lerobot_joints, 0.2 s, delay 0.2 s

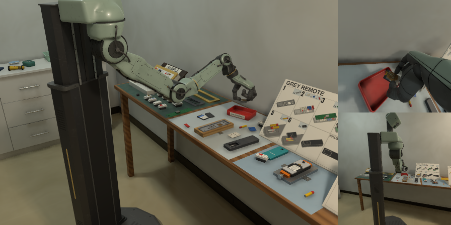R joints -71 45 66 -27 -86 45, 397 677 90, 0 0 -100, 93 37 0, 16, tips 23 31 130, 23 78 131, 8 54 76, -14 52 67. Torso joints 572. Base. Camera 950 -879 737, -51 76 -40, 83 55 -3
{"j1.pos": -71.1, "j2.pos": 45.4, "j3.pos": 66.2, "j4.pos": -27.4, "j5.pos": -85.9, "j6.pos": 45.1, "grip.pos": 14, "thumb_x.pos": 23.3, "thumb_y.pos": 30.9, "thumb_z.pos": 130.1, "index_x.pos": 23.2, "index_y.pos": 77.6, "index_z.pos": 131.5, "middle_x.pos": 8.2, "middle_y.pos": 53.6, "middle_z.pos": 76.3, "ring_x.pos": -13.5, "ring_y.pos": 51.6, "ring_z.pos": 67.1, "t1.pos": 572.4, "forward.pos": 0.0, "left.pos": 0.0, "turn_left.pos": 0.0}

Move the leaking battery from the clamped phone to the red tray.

{"j1.pos": -71.5, "j2.pos": 44.1, "j3.pos": 62.3, "j4.pos": -27.5, "j5.pos": -81.1, "j6.pos": 47.1, "grip.pos": 0, "thumb_x.pos": 23.8, "thumb_y.pos": 46.8, "thumb_z.pos": 122.2, "index_x.pos": 26.4, "index_y.pos": 60.4, "index_z.pos": 123.1, "middle_x.pos": 8.2, "middle_y.pos": 53.6, "middle_z.pos": 76.2, "ring_x.pos": -13.5, "ring_y.pos": 51.6, "ring_z.pos": 67.1, "t1.pos": 572.4, "forward.pos": -0.1, "left.pos": 0.0, "turn_left.pos": 0.0}
